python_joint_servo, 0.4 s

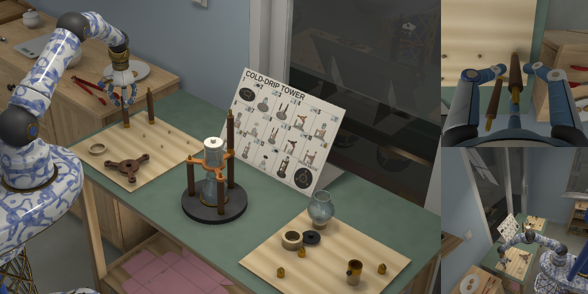R joints -18 54 10 74 -9 53 -31, 581 229 109, -1 1 -100, 50 86 0, 34, tips 0 -24 146, 22 13 146, -22 13 146. Torso joints 579. Base. Camera -555 -1373 1256, 59 57 -57, 69 -72 -1
arm.servo_j([-0.310, 0.942, 0.169, 1.293, -0.158, 0.926, -0.537])
arm.gripper.move(0.034)
arm.move_thumb(0.000, -0.024, 0.146)
arm.move_index(0.022, 0.013, 0.146)
arm.move_middle(-0.022, 0.013, 0.146)
torso.move(0.579)
base.move(0.000, 0.000, 0.000)

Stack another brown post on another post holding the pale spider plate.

arm.servo_j([-0.310, 0.950, 0.168, 1.296, -0.159, 0.913, -0.536])
arm.gripper.move(0.021)
arm.move_thumb(0.000, -0.018, 0.146)
arm.move_index(0.017, 0.009, 0.146)
arm.move_middle(-0.015, 0.008, 0.147)
